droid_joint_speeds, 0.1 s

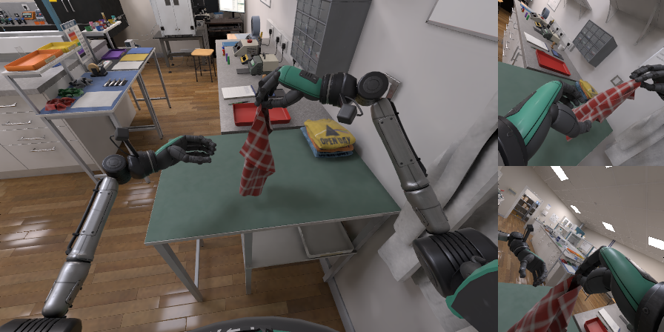R joints 28 31 -8 107 88 -58 -36, 517 -106 1273, 37 60 -71, 37 61 70, 0, tips 13 46 122, 19 56 126, 4 54 125, -12 48 122, -27 50 109. L joints 19 16 -10 87 91 -60 14, 511 40 1143, -23 -96 -18, -97 23 0, 40, tips 15 -19 124, 21 -74 126, 4 -75 126, -13 -75 122, -28 -77 110. Torso joints 447. Base. Head -8 45. Camera 81 -11 1509, 70 -10 -71, -14 -99 0

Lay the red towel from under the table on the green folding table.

[0.23, -0.09, -0.05, -0.37, 0.41, -0.36, -0.43, 1.00, 0.000, 0.000, 0.000, 0.000, 0.000, 0.000, 0.000, 0.000, 0.000, 0.000, 0.000, 0.000, 0.000, 0.000, 0.000, 0.18, -0.12, -0.06, -0.31, 0.14, -0.14, -0.19, 0.58, 0.000, 0.000, 0.000, 0.000, 0.000, 0.000, 0.000, 0.000, 0.000, 0.000, 0.000, 0.000, 0.000, 0.000, 0.000, 0.000, 0.000, 0.000, 0.00, 0.00, 0.00]
